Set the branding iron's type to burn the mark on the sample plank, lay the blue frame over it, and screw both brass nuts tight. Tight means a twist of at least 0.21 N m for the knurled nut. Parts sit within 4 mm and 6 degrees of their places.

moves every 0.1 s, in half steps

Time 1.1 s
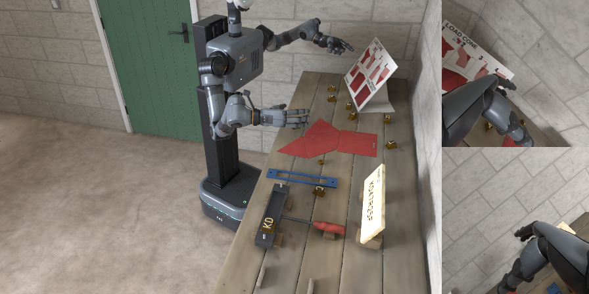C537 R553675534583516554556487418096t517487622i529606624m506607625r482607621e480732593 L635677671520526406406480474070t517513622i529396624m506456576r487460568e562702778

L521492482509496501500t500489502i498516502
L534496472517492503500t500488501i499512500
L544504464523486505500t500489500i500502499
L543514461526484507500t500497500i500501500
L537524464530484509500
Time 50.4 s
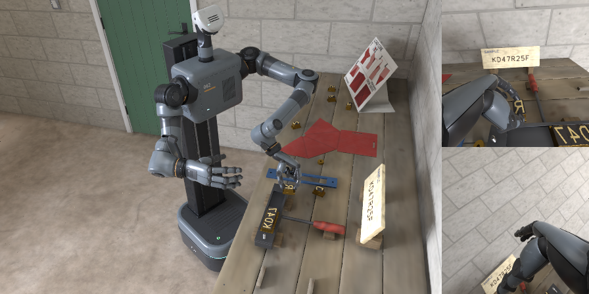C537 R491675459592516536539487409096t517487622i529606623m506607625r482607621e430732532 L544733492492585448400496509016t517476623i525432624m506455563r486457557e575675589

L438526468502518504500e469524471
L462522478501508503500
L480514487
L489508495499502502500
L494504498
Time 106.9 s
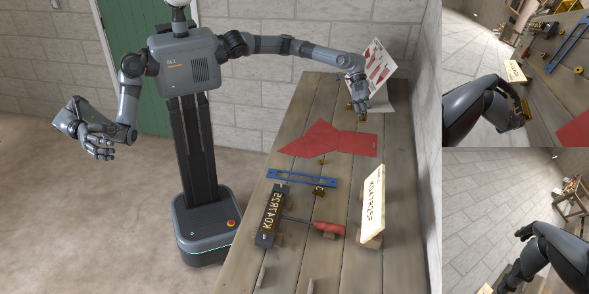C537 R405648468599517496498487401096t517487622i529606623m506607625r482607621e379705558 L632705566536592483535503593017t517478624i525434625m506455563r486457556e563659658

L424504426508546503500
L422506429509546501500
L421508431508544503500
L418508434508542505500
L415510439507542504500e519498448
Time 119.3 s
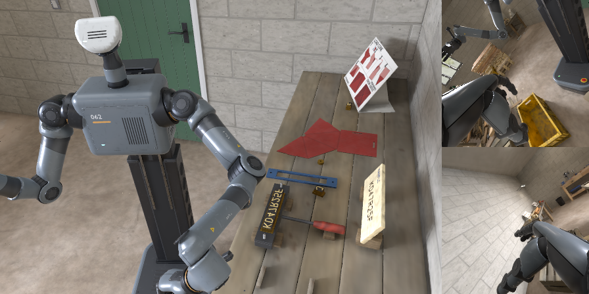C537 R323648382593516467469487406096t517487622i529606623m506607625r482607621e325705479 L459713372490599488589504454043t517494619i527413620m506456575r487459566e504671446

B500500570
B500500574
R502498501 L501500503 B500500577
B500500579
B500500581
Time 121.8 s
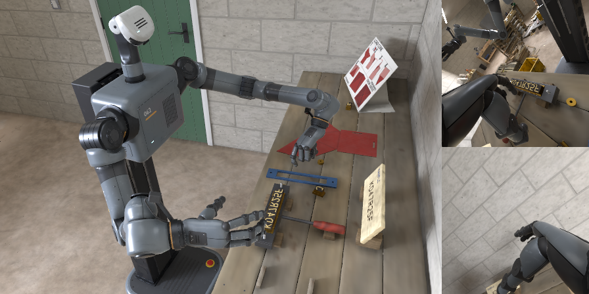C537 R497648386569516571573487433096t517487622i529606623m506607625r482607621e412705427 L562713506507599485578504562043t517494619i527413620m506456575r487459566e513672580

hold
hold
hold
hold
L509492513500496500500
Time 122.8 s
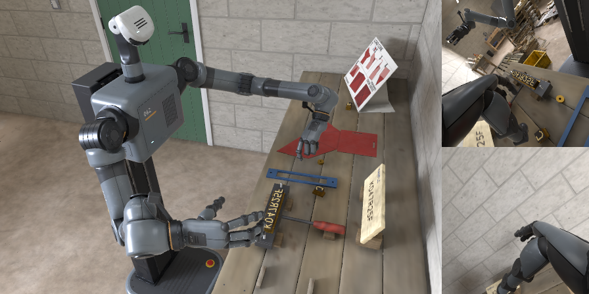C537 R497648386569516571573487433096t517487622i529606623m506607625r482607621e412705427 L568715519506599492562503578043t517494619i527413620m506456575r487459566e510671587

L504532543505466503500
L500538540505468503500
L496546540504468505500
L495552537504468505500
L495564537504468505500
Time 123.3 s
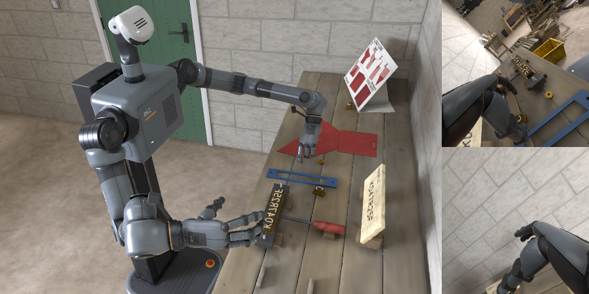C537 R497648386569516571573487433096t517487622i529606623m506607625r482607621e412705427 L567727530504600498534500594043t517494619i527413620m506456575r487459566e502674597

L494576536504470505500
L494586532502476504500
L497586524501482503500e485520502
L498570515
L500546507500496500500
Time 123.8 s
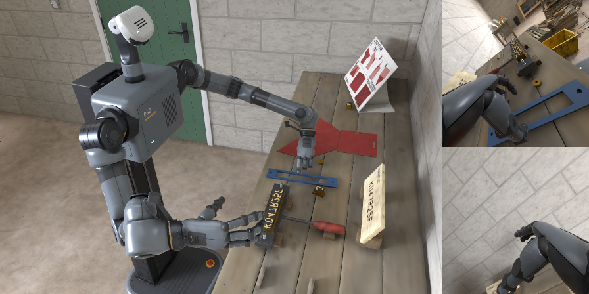C537 R497648386569516571573487433096t517487622i529606623m506607625r482607621e412705427 L566748537501600500518500598043t517494619i527413620m506456575r487459566e497680599

L501528503
L500514500
L498506499
hold
L499500502
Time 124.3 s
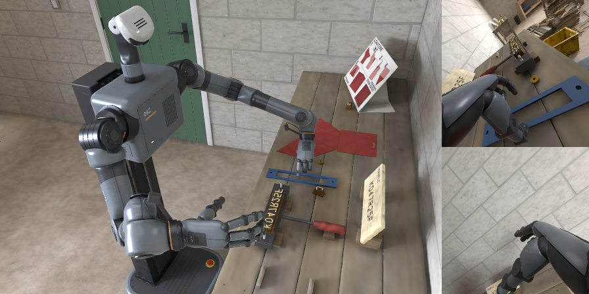C537 R497648386569516571573487433096t517487622i529606623m506607625r482607621e412705427 L566751537501600500517500599043t517494619i527413620m506456575r487459566e496682598

hold
L500500500
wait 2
L500510500
L501520503
L501526503
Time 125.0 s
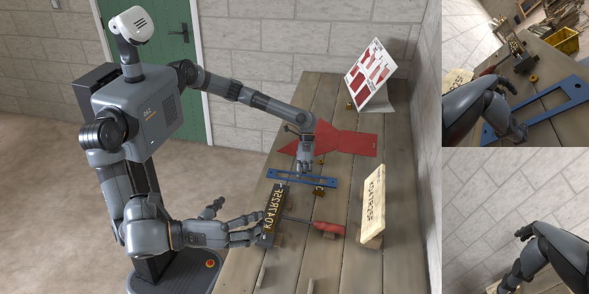C537 R497648386569516571573487433096t517487622i529606623m506607625r482607621e412705427 L566754538501600500517500599043t517494619i527413620m506456575r487459566e496682597

L501528503501500503500
L500524500
L500518500
L500512500
L500508500
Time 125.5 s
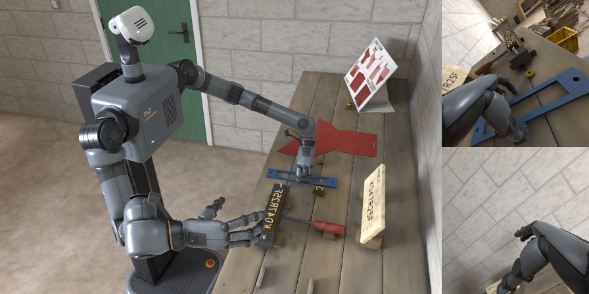C537 R497648386569516571573487433096t517487622i529606623m506607625r482607621e412705427 L566760538499600500517500599043t517494619i527413620m506456575r487459566e497684594

L500508500
L500510500
L500508500
L499508502t499500500
hold
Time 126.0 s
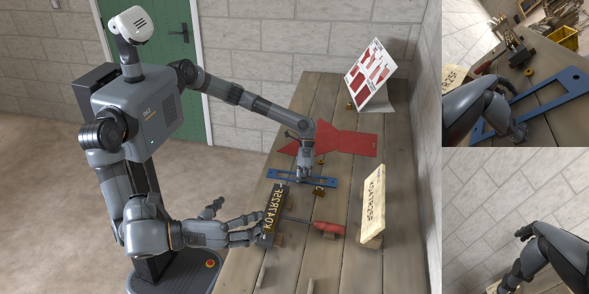C537 R497648386569516571573487433096t517487622i529606623m506607625r482607621e412705427 L566761538500600501517499599042t518494619i527413620m506456575r487459566e497685593

hold
L500516500498500499500t499498497i500503496
L500522500t500495493i500505493
L497528501i500505493
L498528496t499494493i500500501
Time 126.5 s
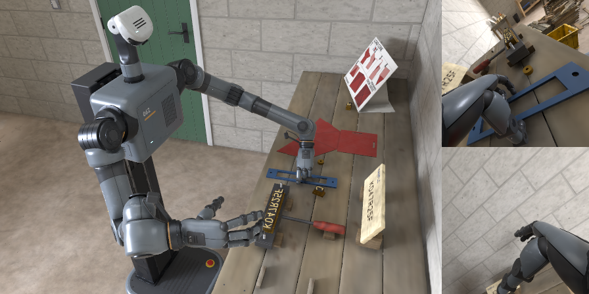C537 R496648386569516571573487433096t517487622i529606623m506607625r482607621e412705427 L566763538501600501517499599036t518489612i527417613m506456575r487459566e497685592

L498524499t500494495i500499503
L499524502t500494500i500506499
Lt501485499i499516495m500500497r500500498
Lt501484499i499518495r500500497
Lt501483497i498518494m500500497
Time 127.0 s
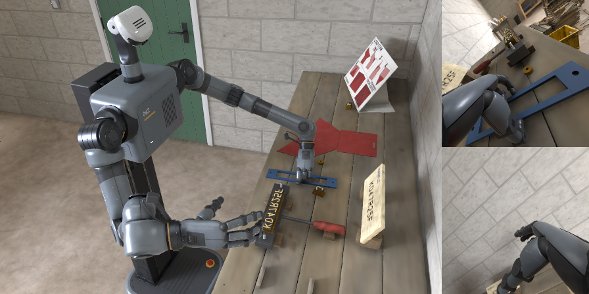C537 R496648386569516571573487433096t517487622i529606623m506607625r482607621e412705427 L566764538500600499517500599033t517487609i527419611m506456572r487459564e497686592

Lm500500497r500500497
Lt502482498i499519495m500500497r500500497
hold
Lt502481498m500500497r500499498
Lt502480497i499520494r500499498
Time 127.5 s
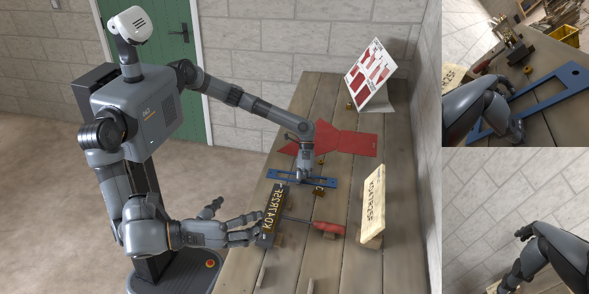C537 R496648386569516571573487433096t517487622i529606623m506607625r482607621e412705427 L566764538501600500517500599032t517487609i527420610m506456568r487459560e497686592

hold
Lt502479497i498521494m500500499
hold
Lt502478497i498522494m500500499r500499499
L499512502
L499508502t502476496i498523493m500500499
L499502502
L499498502t503475495i498525492m500499499r500500499
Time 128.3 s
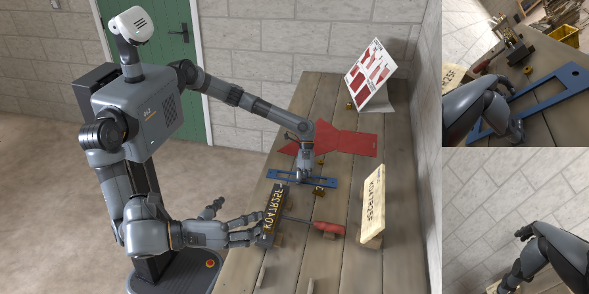C537 R497648386569516571573487433096t517487622i529606623m506607625r482607621e412705427 L566763538501600500516500599032t516486609i527420610m506456565r487458558e497686592

L499494502
L499494502t503474494m500500499
L499492502t504473492i498525490m500500499
L499486502
R499500502 L500480500t505473491i498526488r500500499
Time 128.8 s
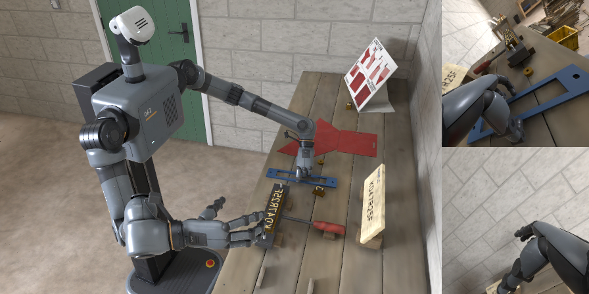C537 R497648386569517571573487433096t517487622i529606623m506607625r482607621e412705427 L566761538500600500517500599031t515485611i527421612m506455564r486458557e496685594

L500474500
L500476500
R497500498 L499478497
L499478497
L500482500
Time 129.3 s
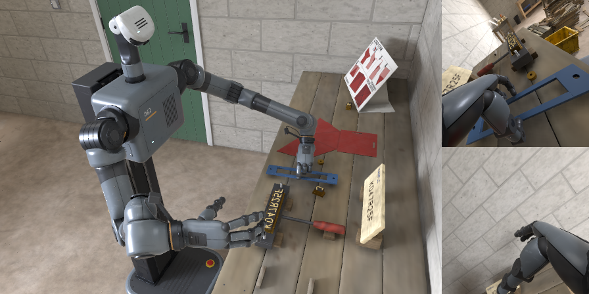C537 R497648386569516571573487433096t517487622i529606623m506607625r482607621e412705427 L566756538500600500517500599031t515485611i527421612m506455564r486458557e496684596

L500488500
hold
L500494500
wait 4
L497494501
hold
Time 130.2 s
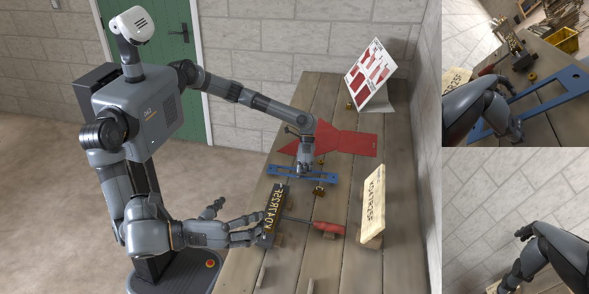C537 R497648386569516571573487433096t517487622i529606623m506607625r482607621e412705427 L566755538500600500517500599031t515485611i527421612m506455564r486458557e496683596

L497496501
hold
hold
L498478499
L498458496500496500500
L494444487500490500500
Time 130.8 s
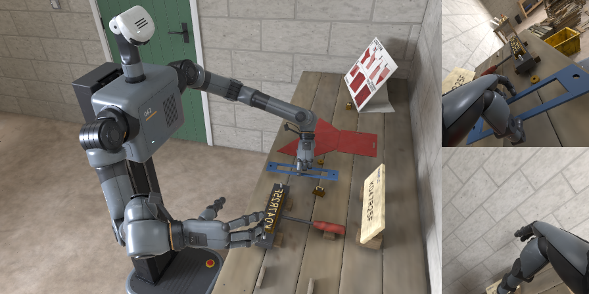C537 R497648386569516571573487433096t517487622i529606623m506607625r482607621e412705427 L566750537500600500514500599031t515485611i527421612m506455564r486458557e496682598

L489438476500484500500
L486438465500476500500
L483444459499470502500t506472490m500500499e489484524
L481454455499468502500e490488520
L480464457500468500500e489496514
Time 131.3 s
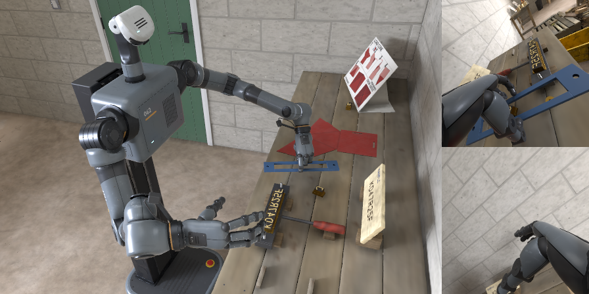C537 R497648386569516571573487433096t517487622i529606623m506607625r482607621e412705427 L562737527500600501489499599031t516485611i527421612m506455563r486458557e493678605

L480470457500468500500e489502510
L479474458500468500500e490506505
L476478459499468502500e490510501
L476478459497468501500
L476482459498468499500
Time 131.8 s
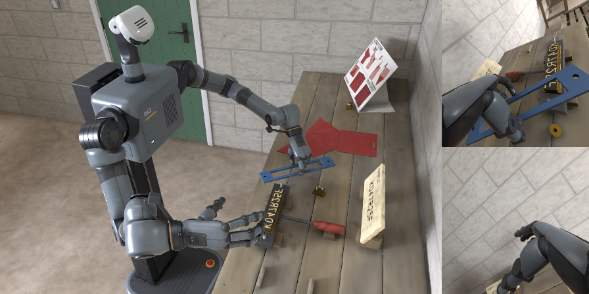C537 R497648386569516571573487433096t517487622i529606623m506607625r482607621e412705427 L557731516500600501461499592030t516485611i527421612m506455563r486458557e490681605

L475486458500468500500
L473486460500468500500
L473488460500470500500
L472490461500470500500
L471490460500468500500
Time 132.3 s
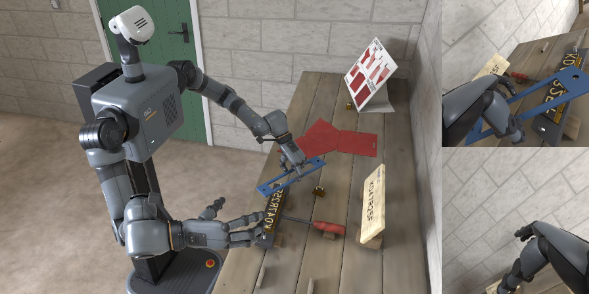C537 R497648386569516571573487433096t517487622i529606623m506607625r482607621e412705427 L549729504500600501433499574030t516485611i527421612m506455563r486458557e487690599

L470492462498466499500
L470494462498468499500
L468498461499470502500
L468498461499468502500
L467500463500468500500
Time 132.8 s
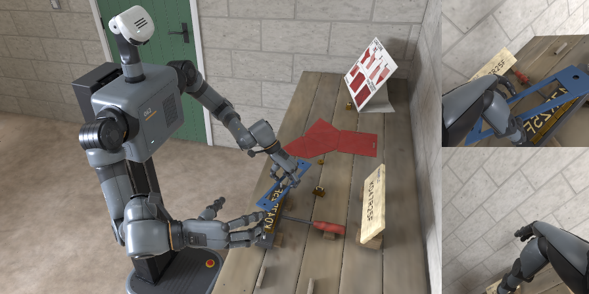C537 R497648386569516571573487433096t517487622i529606623m506607625r482607621e412705427 L541729493499600500413500549030t516485611i527421612m506455563r486458557e483699587

L465502461500468500500
L465506461500470500500
L464508463500472500500
L466512464500474500500
L470514469500480500500
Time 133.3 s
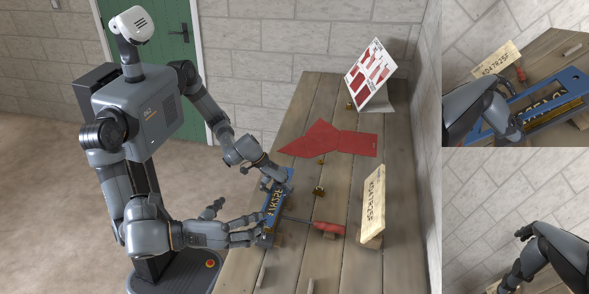C537 R497648386569516571573487433096t517487622i529606623m506607625r482607621e412705427 L531733483500600500403500524030t516485611i527421612m506455563r486458557e479706573

L477514476500488500500
L486512484500494500500
L493508493
L495502497
L497498498500498500500
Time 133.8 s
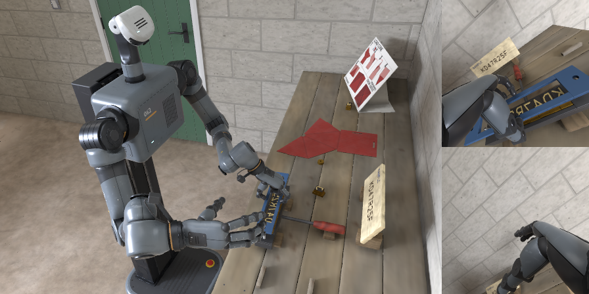C537 R497648386569516571573487433096t517487622i529606623m506607625r482607621e412705427 L529736480500600500402500519030t516485611i527421612m506455563r486458557e477708569

hold
L498496499
hold
hold
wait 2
L502508501498502503500e505498508
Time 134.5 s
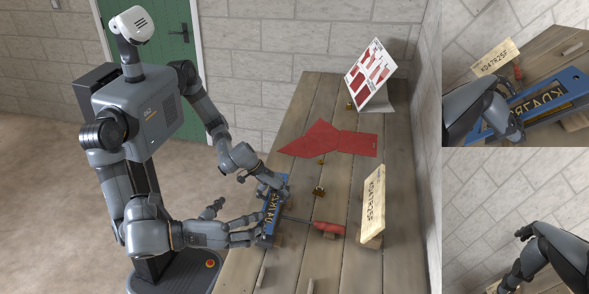C537 R497648386569516571573487433096t517487622i529606623m506607625r482607621e412705427 L528736479500600500402500519030t516485611i527421612m506455563r486458557e477708568

L503520499497504505500t507473489i498527489
L503520499495504504500
L502512501
L501506503499500502500
hold
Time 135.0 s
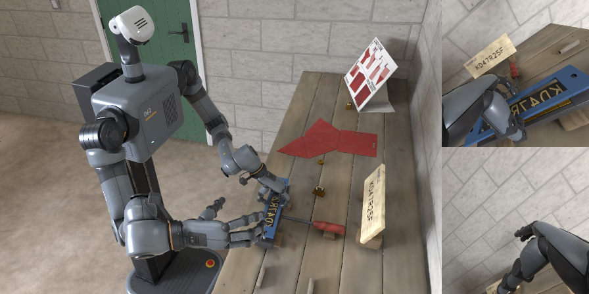C537 R497648386569516571573487433096t517487622i529606623m506607625r482607621e412705427 L529741479497600497402497521030t518484611i527420612m506455563r486458557e477708570

L498498499
hold
hold
L499494502498500499500t504474490
hold
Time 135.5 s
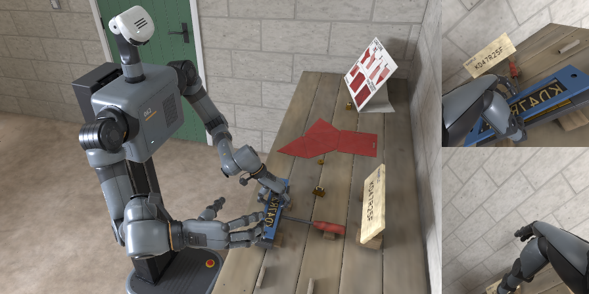C537 R497648386569516571573487433096t517487622i529606623m506607625r482607621e412705427 L529742479496600497402497521030t518484611i527420613m506455563r486458557e476708570

hold
hold
L498496499499502497500
L496496500499506494500
L496498502499506494500
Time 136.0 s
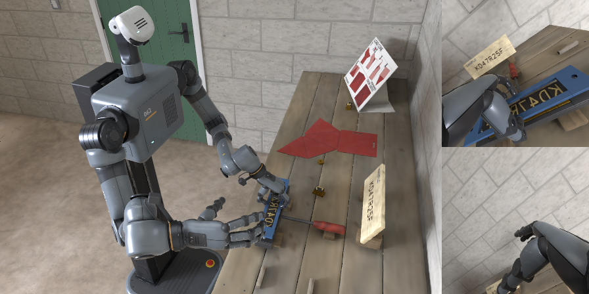C537 R497648386569516571573487433096t517487622i529606623m506607625r482607621e412705427 L529742479498600496403499523030t517484611i527420613m506455563r486458557e476708571

L498504503
L499506502498500499500
L500508500
L500510500
L499508502
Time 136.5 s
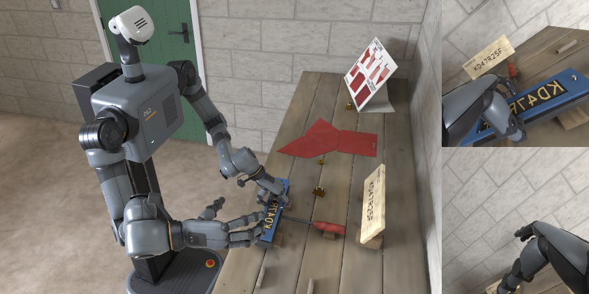C537 R497648386569516571573487433096t517487622i529606623m506607625r482607621e412705427 L529745479500600496403501524030t518484611i527420613m506455563r486458557e475708572

L499506502
L499508502
L499514502
L500498500500500500500
hold
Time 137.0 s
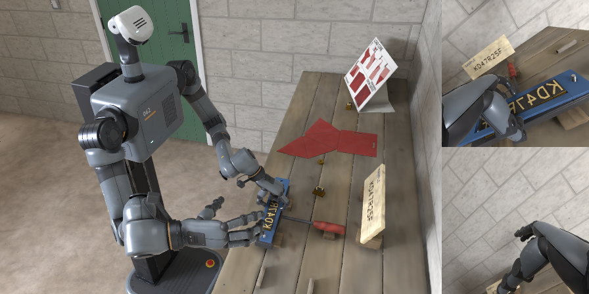C537 R497648386569516571573487433096t517487622i529606623m506607625r482607621e412705427 L529745479500600495403501524030t518484610i527420613m506455563r486458557e475708572

L502498501
hold
L499494502
hold
Lt503474491i498528487
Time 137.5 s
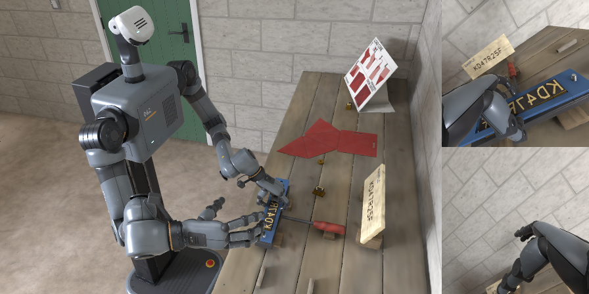C537 R497648386569516571573487433096t517487622i529606623m506607625r482607621e412705427 L529745479500600495403501524030t518484610i527420613m506455563r486458557e475708572

L499494502
hold
L497494501
L497496501
L499498502
L500500500
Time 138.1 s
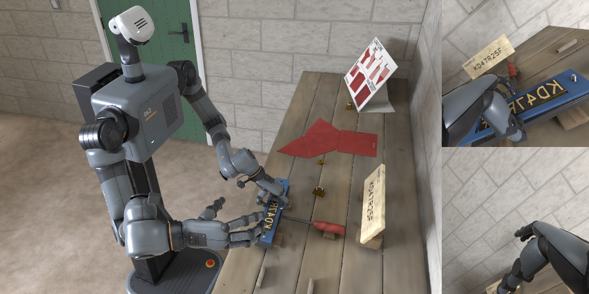C537 R497648386569516571573487433096t517487622i529606623m506607625r482607621e412705427 L529745479500600495403501524030t518484610i527420613m506455563r486458557e475708572

L500500500
L499500502
L499504502
L500506500
L500506500
